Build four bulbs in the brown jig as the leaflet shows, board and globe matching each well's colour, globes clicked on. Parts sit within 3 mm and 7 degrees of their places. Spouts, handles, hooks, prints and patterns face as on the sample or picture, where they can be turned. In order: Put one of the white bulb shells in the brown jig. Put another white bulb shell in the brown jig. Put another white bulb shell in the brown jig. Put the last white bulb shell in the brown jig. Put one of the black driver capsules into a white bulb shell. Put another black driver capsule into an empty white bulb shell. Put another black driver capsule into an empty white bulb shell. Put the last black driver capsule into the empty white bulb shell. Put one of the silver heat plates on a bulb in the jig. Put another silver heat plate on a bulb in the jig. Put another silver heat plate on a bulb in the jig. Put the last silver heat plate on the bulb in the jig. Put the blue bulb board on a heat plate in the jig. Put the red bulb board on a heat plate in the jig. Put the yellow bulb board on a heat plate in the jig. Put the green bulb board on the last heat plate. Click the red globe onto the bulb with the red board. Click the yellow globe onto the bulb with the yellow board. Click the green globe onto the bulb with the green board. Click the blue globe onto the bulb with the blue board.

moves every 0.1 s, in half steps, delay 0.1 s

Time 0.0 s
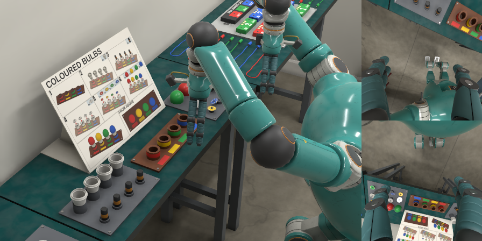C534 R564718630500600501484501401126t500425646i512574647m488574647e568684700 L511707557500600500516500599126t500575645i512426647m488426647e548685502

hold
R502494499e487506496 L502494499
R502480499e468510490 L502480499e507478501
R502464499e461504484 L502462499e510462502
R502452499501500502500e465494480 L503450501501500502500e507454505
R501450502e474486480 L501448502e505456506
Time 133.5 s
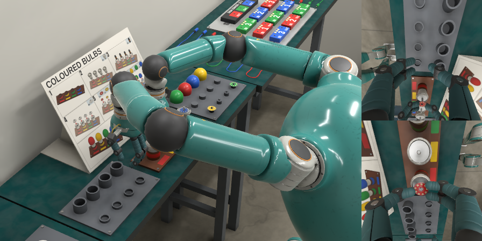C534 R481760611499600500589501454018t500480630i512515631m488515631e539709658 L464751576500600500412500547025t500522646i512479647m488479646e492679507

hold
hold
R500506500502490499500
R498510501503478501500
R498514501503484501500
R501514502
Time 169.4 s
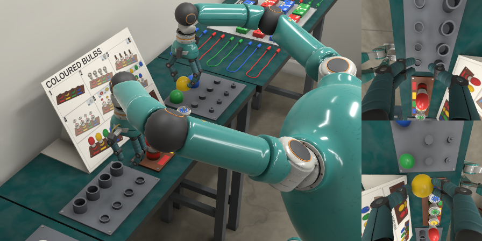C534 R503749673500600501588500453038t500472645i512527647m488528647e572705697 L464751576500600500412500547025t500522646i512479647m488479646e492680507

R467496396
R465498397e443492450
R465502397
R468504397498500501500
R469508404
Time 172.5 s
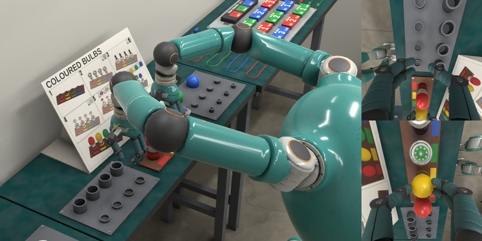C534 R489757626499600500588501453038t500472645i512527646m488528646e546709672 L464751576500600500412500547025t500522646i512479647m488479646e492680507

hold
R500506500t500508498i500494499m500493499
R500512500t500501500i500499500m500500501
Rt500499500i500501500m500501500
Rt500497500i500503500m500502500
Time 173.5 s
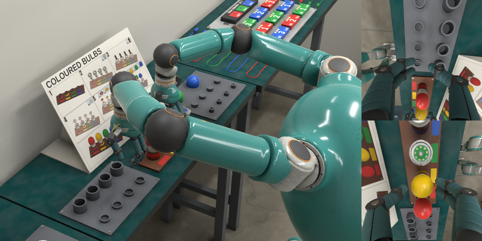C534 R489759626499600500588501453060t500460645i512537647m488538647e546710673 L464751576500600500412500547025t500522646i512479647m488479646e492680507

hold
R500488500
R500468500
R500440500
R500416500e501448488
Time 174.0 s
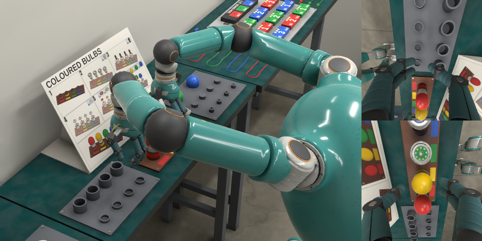C534 R489754626500600500588500453068t500457645i512542646m488542647e546708672 L464751576500600500412500547025t500522646i512479647m488479646e492680507

R506424524
R511454562
R515488591
R517508604
R516522606
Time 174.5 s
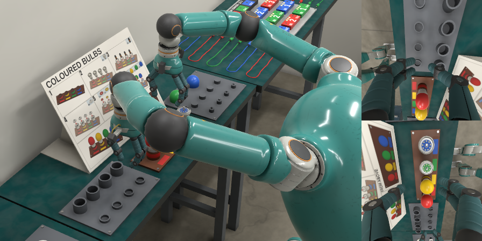C534 R491741640499600500588500453068t500457645i512542646m488542647e551701677 L464751576500600500412500547025t500522646i512479647m488479646e492680507

R516526606e544510552
R518530605
R518532605
R517536604
R516538602
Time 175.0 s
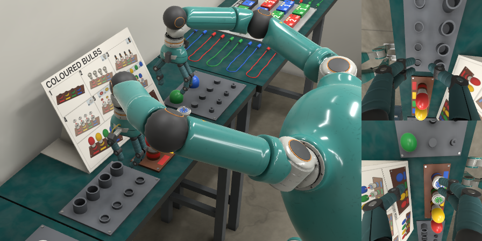C534 R495749669500600499588500453068t500457645i512542646m488542647e564705691 L464751576500600500412500547025t500522646i512479647m488479646e492680507

R516544593502500499500
R513548583
R510544560
R506536533e511508508
R501522511
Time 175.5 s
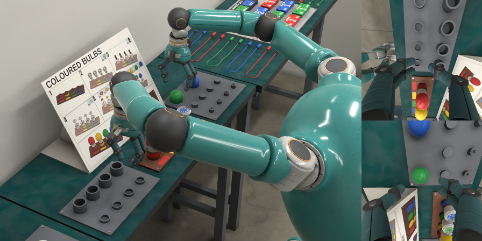C534 R498761690500600500588500453068t500457645i512542646m488542647e572711698 L464751576500600500412500547025t500522646i512479647m488479646e492680507

R501510502
R500504500
hold
hold
R500502500t500501500i500499500m500499500
R499510503t500505500i500495500m500495500
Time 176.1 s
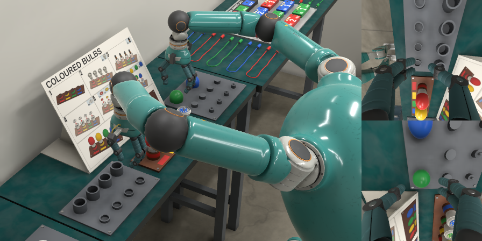C534 R498763691500600500588500453068t500457645i512542646m488542647e572712698 L464751576500600500412500547025t500522646i512479647m488479646e492680507

R497522504
R497534504t500505500i500495500m500495500
R499540503t500505500i500495500m500495500
R500534500t500505500i500495500m500495500
R500522500t500505500i500495500m500495500
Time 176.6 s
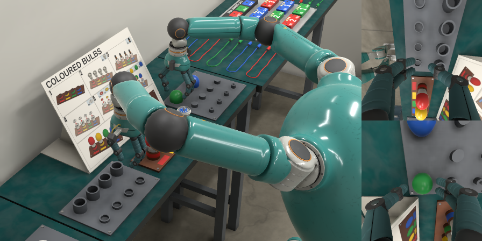C534 R498771691500600500588500453055t500463645i512535647m488536647e572715698 L464751576500600500412500547025t500522646i512479647m488479646e492680507

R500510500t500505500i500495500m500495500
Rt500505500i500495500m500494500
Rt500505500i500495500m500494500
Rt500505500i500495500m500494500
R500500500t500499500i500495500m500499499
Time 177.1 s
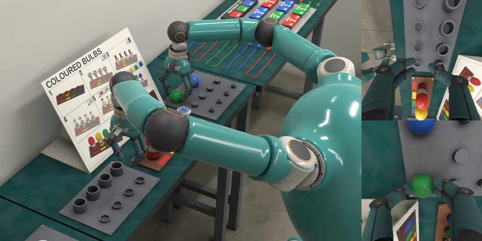C534 R498772691500600500588500453041t500470646i512528647m488528647e572716699 L464751576500600500412500547025t500522646i512479647m488479646e492680507

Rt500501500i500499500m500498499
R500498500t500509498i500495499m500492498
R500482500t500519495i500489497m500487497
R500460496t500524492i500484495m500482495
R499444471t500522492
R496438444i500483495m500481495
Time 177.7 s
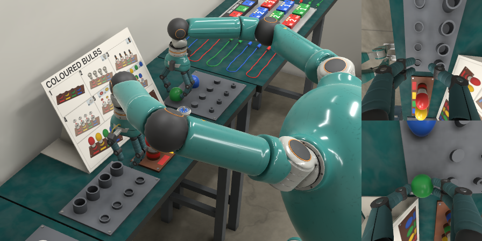C534 R498768691500600500588500453038t500472645i512526647m488528647e572715698 L464751576500600500412500547025t500522646i512479647m488479646e492680507

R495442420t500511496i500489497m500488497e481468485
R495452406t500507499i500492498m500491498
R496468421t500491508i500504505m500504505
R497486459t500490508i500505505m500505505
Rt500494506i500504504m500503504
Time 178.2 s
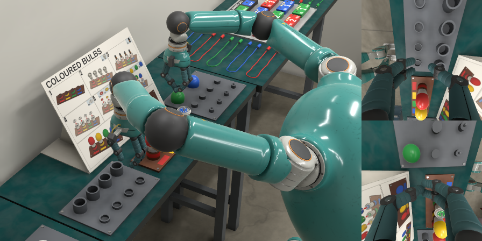C534 R497755671500600500589500454000t500494640i512508642m488507642e567708694 L464751576500600500412500547025t500522646i512479647m488479646e492679507

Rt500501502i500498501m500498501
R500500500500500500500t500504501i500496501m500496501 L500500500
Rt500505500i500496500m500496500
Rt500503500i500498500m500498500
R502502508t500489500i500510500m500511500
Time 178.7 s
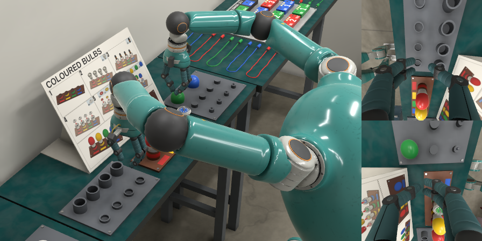C534 R497754670500600500588500453001t500490646i512509647m488508647e567708694 L464751576500600500412500547025t500522646i512479647m488479646e492679507

R503502519t500480500i500519500m500520500
R502504526t500473500i500525500m500527500
R503506528t500475500i500525500m500526500
R504506529
R504504529
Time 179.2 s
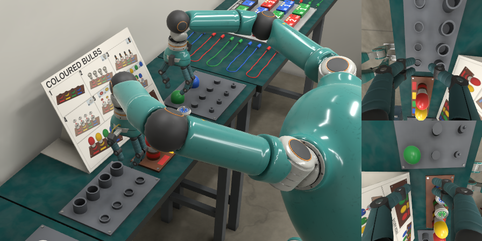C534 R498755675500600500588500453049t500466646i512532647m488532647e568709695 L464751576500600500412500547025t500522646i512479647m488479646e492679507

R503506528
R503506528i500502500
R503508528
R502508526
R504510525
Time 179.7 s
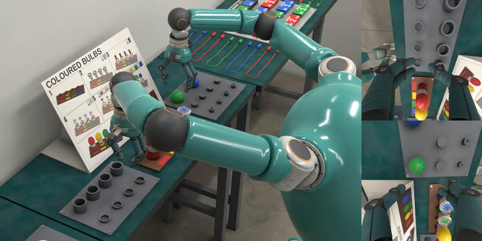C534 R499757683500600500588500453067t500457646i512542647m488542647e571710697 L464751576500600500412500547025t500522646i512479647m488479646e492679507

R504510525
R502512526
R501514524
R503518519
R503520510
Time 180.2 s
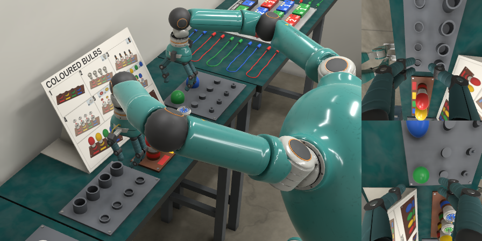C534 R499760689500600500588500453067t500457646i512542647m488542647e573711698 L464751576500600500412500547025t500522646i512479647m488479646e492679507

R500514504
R498508501
hold
hold
hold
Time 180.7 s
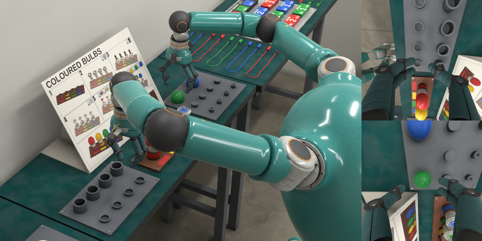C534 R499763691500600500588500453067t500457646i512542647m488542647e573713699 L464751576500600500412500547025t500522646i512479647m488479646e492679507

R500510500t500505500i500495500m500495500
R502524499
R502536499i500495500m500495500
R500538500t500505500i500495500m500495500e498510501
R498532501t500505500i500495500m500495500
R500520500t500506500i500495500m500495500
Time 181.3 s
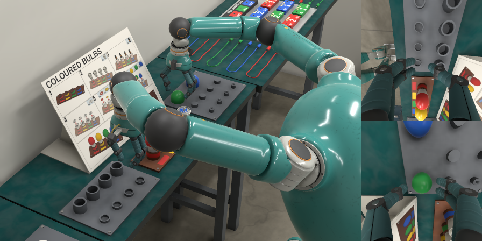C534 R499770691500600500588500453057t500462646i512537647m488536647e573715699 L464751576500600500412500547025t500522646i512479647m488479646e492679507

R500510500t500506500i500495500m500495500
Rt500506500i500495500m500495500
R500500500t500506500i500494500m500495500
Rt500506500i500494500m500494500
Rt500501500i500494500m500499500
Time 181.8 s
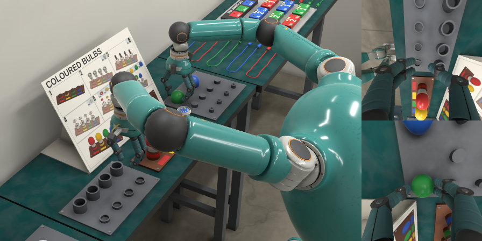C534 R499773691500600500588500453042t500471646i512529647m488530647e573716699 L464751576500600500412500547025t500522646i512479647m488479646e492679507

Rt500509497i500494498m500494498
R500498500t500518494i500489497m500487497
R500482500t500525491i500484495m500482495
R500462496
R498444474i500483495m500481495
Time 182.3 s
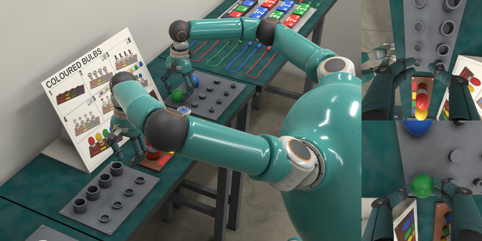C534 R499770691500600500588500453038t500473645i512527647m488529647e573716699 L464751576500600500412500547025t500522646i512479647m488479646e492679507

R495438446
R491442421
R493452407e471472479
R492460401
R491466399497502499500
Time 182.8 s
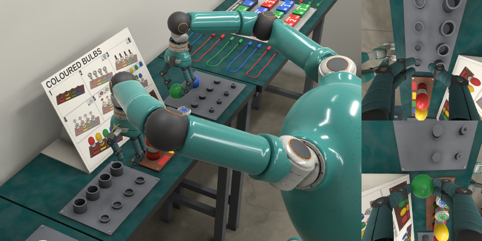C534 R498755672500600501588501453038t500473645i512527647m488529647e569709696 L464751576500600500412500547025t500522646i512479647m488479646e492679507

R493476398
R493480398
R493490403
R495500415e465492466
R495512446
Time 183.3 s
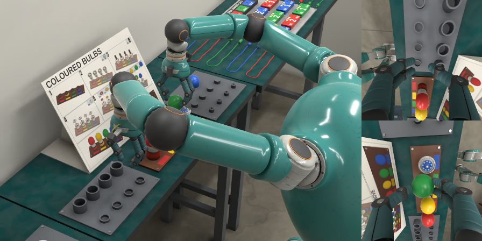C534 R497750646500600500588500453038t500473645i512527647m488529647e559707687 L464751576500600500412500547025t500522646i512479647m488479646e492679507

R497518477
R498514492
R499508498
hold
hold
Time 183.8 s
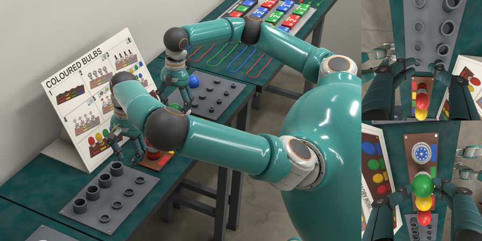C534 R496753640500600500588500452038t500473645i512527647m488529647e555707684 L464751576500600500412500547025t500522646i512479647m488479646e492679507

hold
R502512499
R502524499
R500528500
R500522500
R500522500
